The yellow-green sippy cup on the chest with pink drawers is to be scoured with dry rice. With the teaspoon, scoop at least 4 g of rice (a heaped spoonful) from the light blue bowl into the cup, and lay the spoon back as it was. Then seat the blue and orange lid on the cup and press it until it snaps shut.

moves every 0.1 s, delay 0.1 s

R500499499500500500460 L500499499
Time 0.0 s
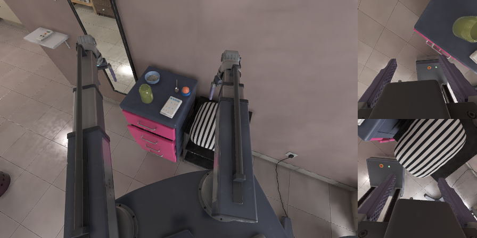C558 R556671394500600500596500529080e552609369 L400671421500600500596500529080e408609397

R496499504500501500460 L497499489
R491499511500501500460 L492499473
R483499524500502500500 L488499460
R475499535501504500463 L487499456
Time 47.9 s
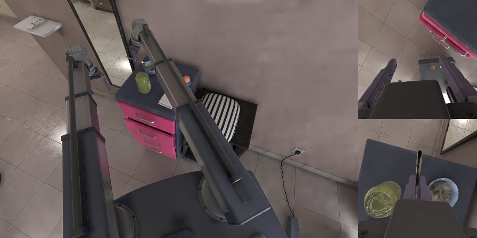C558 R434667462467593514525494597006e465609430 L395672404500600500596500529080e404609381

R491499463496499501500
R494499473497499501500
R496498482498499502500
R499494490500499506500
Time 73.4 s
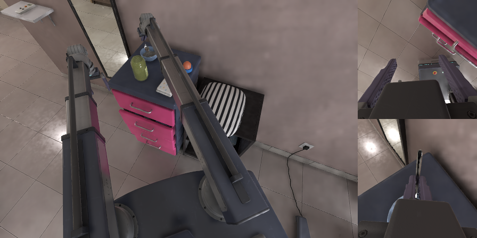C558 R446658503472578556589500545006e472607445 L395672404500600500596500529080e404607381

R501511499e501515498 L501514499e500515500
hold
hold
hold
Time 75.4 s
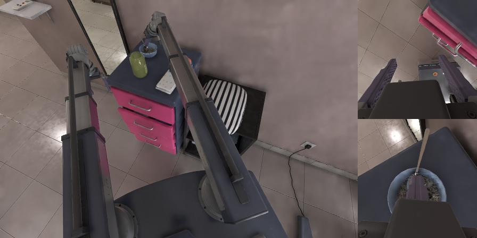C558 R451661493454582534580522556000e485609447 L395672404500600500596500529080e404609380

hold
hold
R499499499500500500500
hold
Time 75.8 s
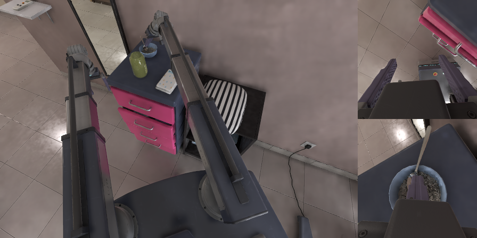C558 R451660492452582531579525556000e488609448 L395672404500600500596500529080e404609381

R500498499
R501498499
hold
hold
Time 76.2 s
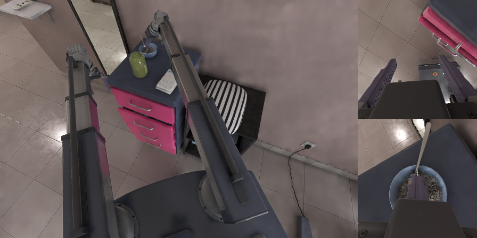C558 R451660492452582531579525556000e488609448 L395672404500600500596500529080e404609381

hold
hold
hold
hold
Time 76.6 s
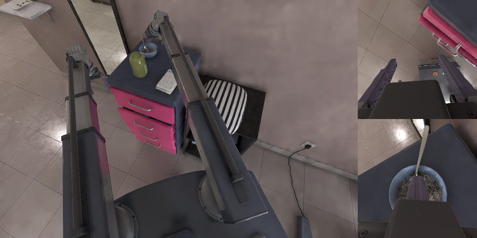C558 R451660492452582531579525556000e488609448 L395672404500600500596500529080e404609380

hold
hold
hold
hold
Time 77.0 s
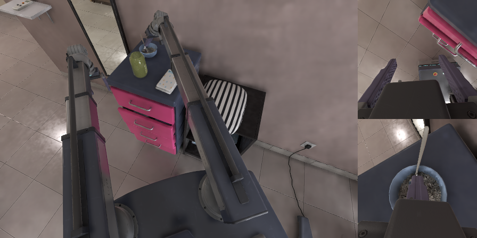C558 R451660492452582531579525556000e488609448 L395672404500600500596500529080e404609380

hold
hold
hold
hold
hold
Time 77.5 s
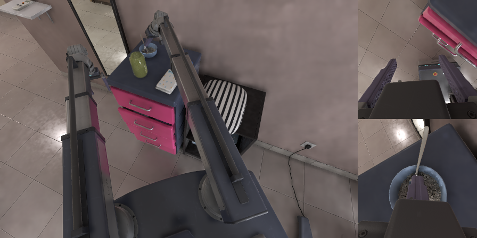C558 R451660492452582531579525556000e488609448 L395672404500600500596500529080e404609380

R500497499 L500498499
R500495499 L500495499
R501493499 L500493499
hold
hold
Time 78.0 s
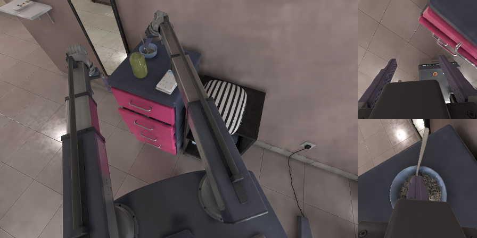C558 R451660492452582531579525556000e488609448 L395672404500600500596500529080e404609380

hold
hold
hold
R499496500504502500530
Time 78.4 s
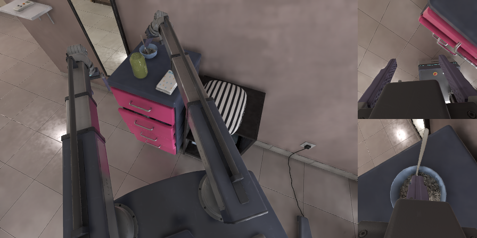C558 R451660492452582531579525556000e488609448 L395672404500600500596500529080e404609380

R498494501508503499500
R497493503510505497500
R496494507510507496500
R494495510508509495500
